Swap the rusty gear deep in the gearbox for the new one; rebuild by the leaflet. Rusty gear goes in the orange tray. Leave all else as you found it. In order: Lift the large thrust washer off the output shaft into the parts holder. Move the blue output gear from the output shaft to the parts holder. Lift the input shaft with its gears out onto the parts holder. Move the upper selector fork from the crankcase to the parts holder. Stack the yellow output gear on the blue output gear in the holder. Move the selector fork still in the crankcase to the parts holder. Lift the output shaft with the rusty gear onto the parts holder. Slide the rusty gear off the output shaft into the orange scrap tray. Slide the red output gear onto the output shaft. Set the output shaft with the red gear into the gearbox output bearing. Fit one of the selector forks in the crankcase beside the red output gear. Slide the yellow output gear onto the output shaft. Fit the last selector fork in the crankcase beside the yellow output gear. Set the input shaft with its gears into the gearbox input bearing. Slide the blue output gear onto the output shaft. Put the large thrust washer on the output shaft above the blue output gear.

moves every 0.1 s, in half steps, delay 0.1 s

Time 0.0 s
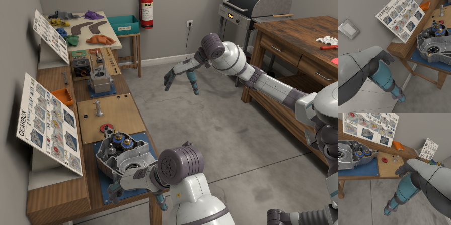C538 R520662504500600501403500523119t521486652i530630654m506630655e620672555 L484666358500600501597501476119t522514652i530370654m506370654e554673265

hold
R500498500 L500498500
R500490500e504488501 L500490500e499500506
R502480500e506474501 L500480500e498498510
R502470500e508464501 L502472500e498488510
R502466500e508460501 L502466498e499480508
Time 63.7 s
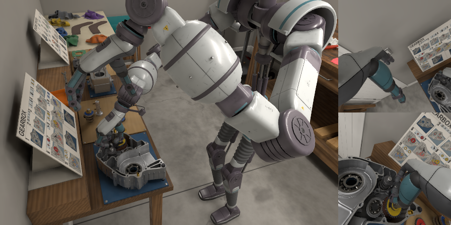C538 R443699446497600499418497442009t524538633i526580635m509554593e490652576 L462592386499600500594500535119t522514652i530370654m506370654e574606366

hold
hold
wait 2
R500506500498500500500
R500510500
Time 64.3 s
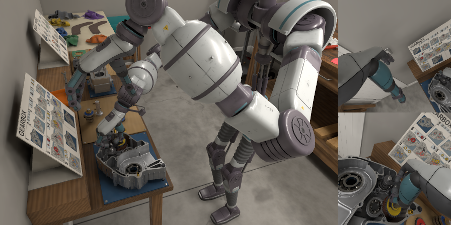C538 R443699447497600499418497442009t524538633i526580635m509554593e490652576 L462592386499600500594500535119t522514652i530370654m506370654e574606366

R500514500
R500512498
R500512500
R500512500
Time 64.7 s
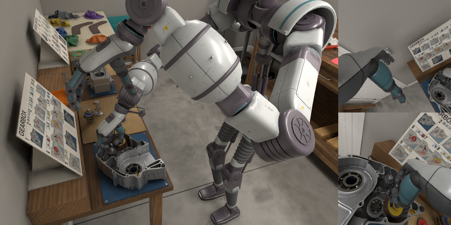C538 R443702447498600498418497442009t524538633i526580635m509554593e491654576 L462592386499600500594500535119t522514652i530370654m506370654e574606366

R500512500
R502510500
R500500500
hold
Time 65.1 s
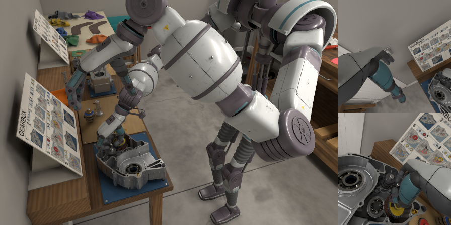C538 R443703447497600497418496442008t524538633i526579635m509554593e492654576 L462592386499600500594501535119t522514652i530370654m506370654e574606366

hold
hold
hold
Ri499501500
hold
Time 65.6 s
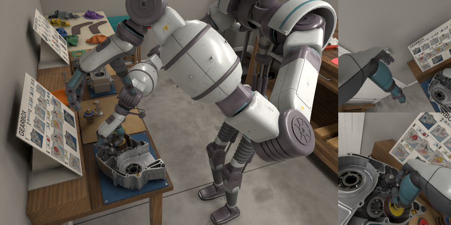C538 R443703447497600498418497442009t524538633i526579635m509554593e492654576 L462592386499600500594500535119t522514652i530370654m506370654e574606366

hold
Rt500502500i500498500
Rt500505500i501496500
Ri501495500
Ri501495500
Rt500498500i499500500
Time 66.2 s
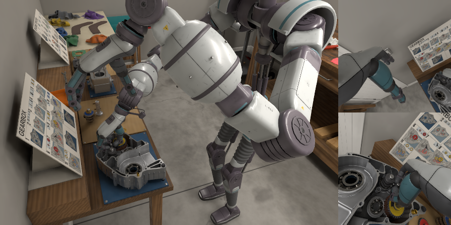C538 R443703447497600498418497442003t524541633i527575635m509554593e492654576 L462592386499600500594500535119t522514652i530370654m506370654e574606366

Rt500501499i500498499m500500499
Rt501505497i501495497m500499496
Rt501508496i501492496
Rm500500496
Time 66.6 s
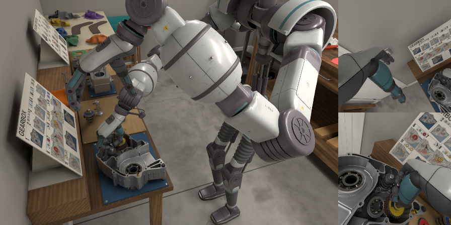C538 R443703447498600498418497442001t524542632i527574635m509554590e492654576 L462592386499600500594500535119t522514652i530370654m506370654e574606366

Rt500506498i501493497m500500496
Rt500503500i501496499m500500496
Rm500500496
Rm500500496
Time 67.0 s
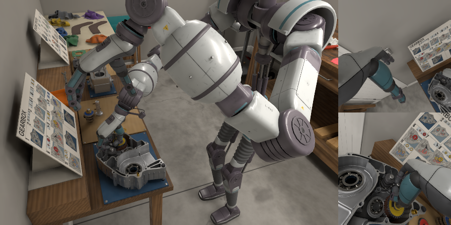C538 R443703447497600498418497442002t524542632i527574635m509554585e492654576 L462592386499600500594500535119t522514652i530370654m506370654e574606366

Ri501495498m500500496
hold
Rt500504499m500501497
hold
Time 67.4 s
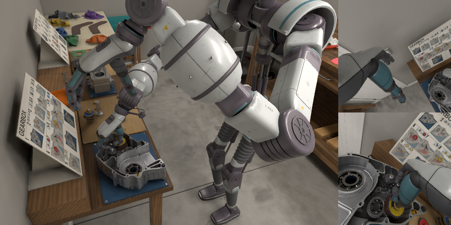C538 R443703447497600498418497442002t524542633i527574635m509554581e492654576 L462592386499600500594500535119t522514652i530370654m506370654e574606366

hold
R502502500
hold
Rm500501500
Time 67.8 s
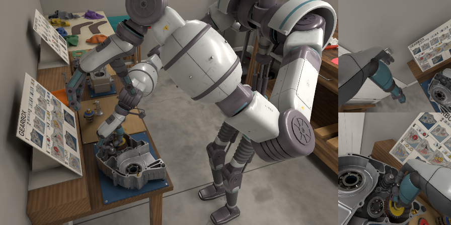C538 R443703447497600498418497442002t524542633i527574635m509555579e492654576 L462592386499600500594500535119t522514652i530370654m506370654e574606366

Rt501505498i501494497
Rt501507497i501492496
Rt501508497i501491496
Rt501509496i502490495
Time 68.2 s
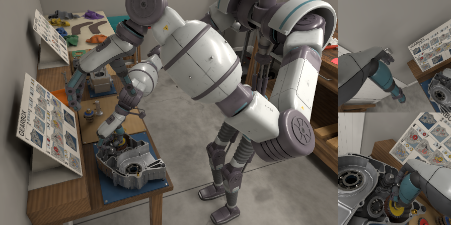C538 R443703447497600498418497442002t524542633i527574635m509556579e492654576 L462592386499600500594500535119t522514652i530370654m506370654e574606366

R502500498
hold
R502498498i501489495
R500496498
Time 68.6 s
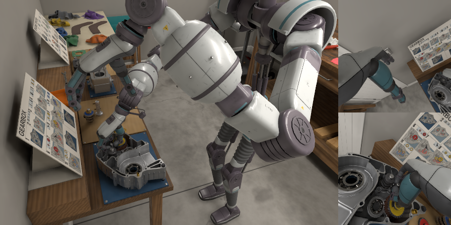C538 R443703447497600498418497442002t524542632i527574635m509556579e492654576 L462592386499600500594500535119t522514652i530370654m506370654e574606366

R500492500
R500490500
R500490500
Rt501509497
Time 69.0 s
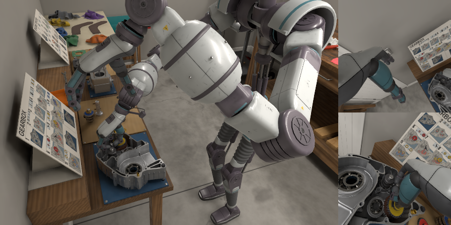C538 R443701446497600498418497442002t524542633i527574636m509556579e491654576 L462592386499600500594500535119t522514652i530370654m506370654e574606366

R502496500t501506498i502493496m500500499
Rt500503499i501495497
hold
R500500500
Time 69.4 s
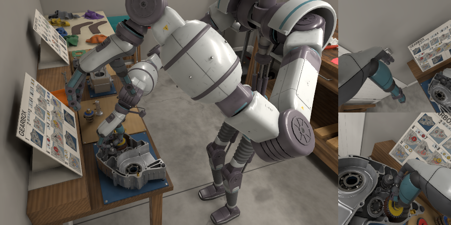C538 R444701446497600498418497442002t524542633i527574636m509556578e491654576 L462592386499600500594500535119t522514652i530370654m506370654e574606366

hold
hold
R500490500
R500476500
R500464500
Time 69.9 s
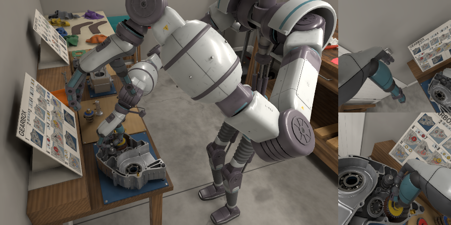C538 R444700446498600498418497442003t524542633i527574636m509556578e491653576 L462592386499600500594500535119t522514652i530370654m506370654e574606366

R500460500
R501458504t501505498i501494497m500500501
R502460511t501506498i501493496
R511476539t501507498i501492496e495488540
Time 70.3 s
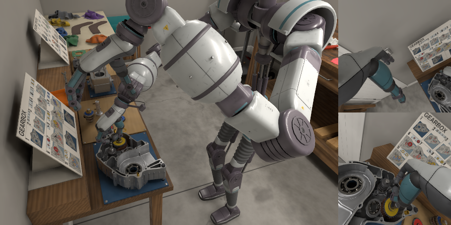C538 R444691447497600498418496442002t524542633i527574635m509556578e489651577 L462592386499600500594500535119t522514652i530370654m506370654e574606366

R519496573t501508497i502491495e505496574
R525512600502500500500t501509497i502490495e516502601
R527516607t501509496e524502606
R527512607500500500500e525496608
